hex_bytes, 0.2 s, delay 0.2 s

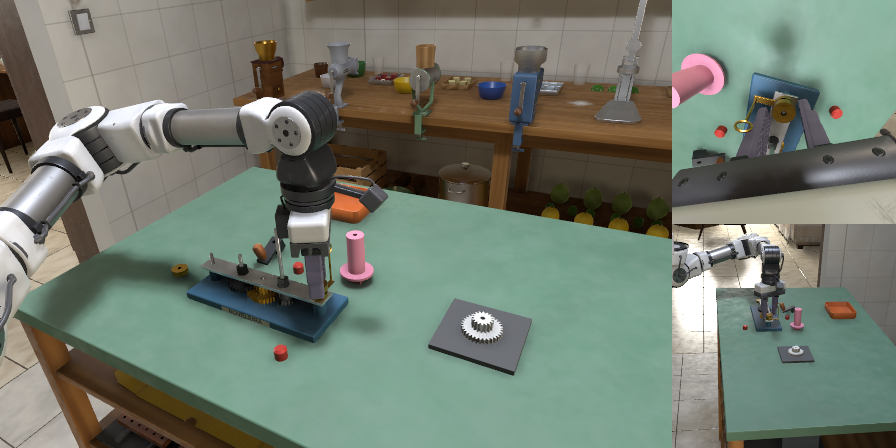R -49 389 559, 0 100 1, -2 1 -100, 35. Base. Camera 458, -3 47 88, 100 6 0

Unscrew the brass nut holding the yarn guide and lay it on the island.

800800800800800800FFC800800800
